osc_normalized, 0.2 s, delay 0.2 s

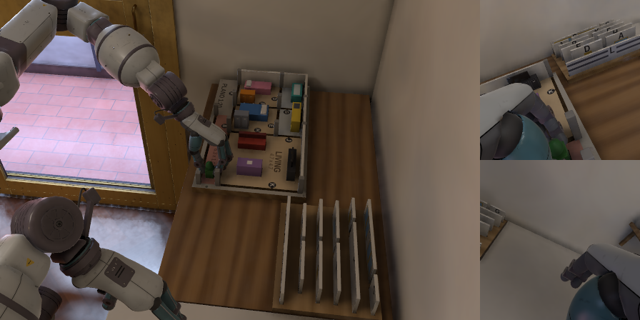R 651 -74 250, 0 -1 -100, 100 -5 0, 119, tips 21 -14 152, 30 130 154, 6 130 155. L 536 500 33, 7 -24 -97, -98 -21 -2, 19, tips 21 -39 152, 29 -78 154, 6 -79 154. Base. Camera 947 -425 1042, -23 68 -70, 95 33 0

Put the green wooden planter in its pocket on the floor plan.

[0.000, 0.000, 0.000, 0.000, 0.000, 0.000, -1.00, 0.000, 0.000, 0.000, 0.000, 0.000, 0.000, 0.000, 0.000, 0.000, 0.001, 0.000, -0.007, 0.000, 0.000, 0.000, 0.72, -0.001, 0.094, 0.025, 0.000, -0.069, 0.019, -0.001, -0.044, 0.013, 0.000, 0.000, 0.000]
